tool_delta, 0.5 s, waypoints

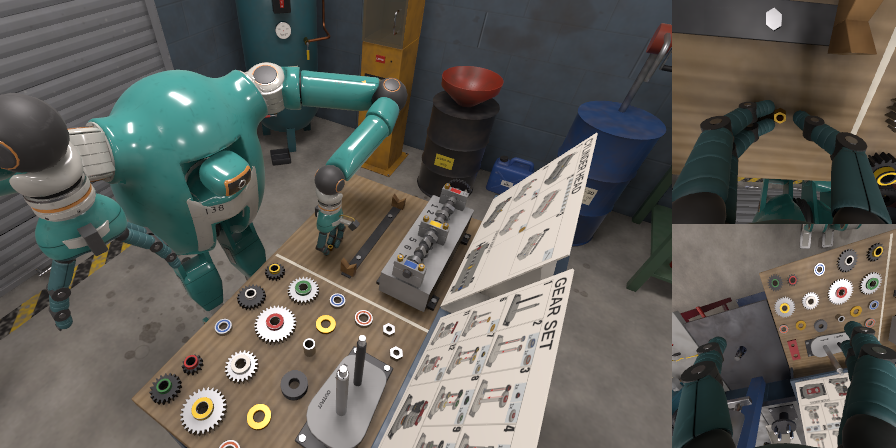R -291 424 315, 0 100 0, 69 0 72, 126, tips 0 -75 146, 12 74 147, -12 74 147. L -11 792 726, 0 100 0, -51 0 -86, 20, tips 0 19 145, 12 -18 146, -12 -18 146. Base. Camera 1629, 1 70 72, 100 -1 0

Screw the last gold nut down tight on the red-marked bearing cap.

R500500500 L500498502501500500485t500491500i500507500m500507500 B500500500
